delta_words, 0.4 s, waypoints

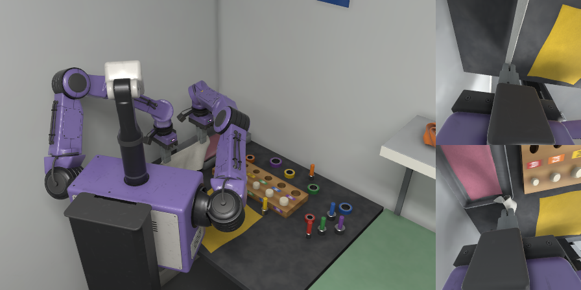R -80 1012 1493, 0 100 -1, 71 0 -71, 2. L -211 1011 1365, -1 100 0, 71 1 -71, 2. Base. Camera 1159, -1 57 82, 100 2 0

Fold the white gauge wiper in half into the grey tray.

R right 49 up 19 away 13 tipaway 0 close 2 L right 49 up 20 away 13 tipaway 0 close 2 B500500500
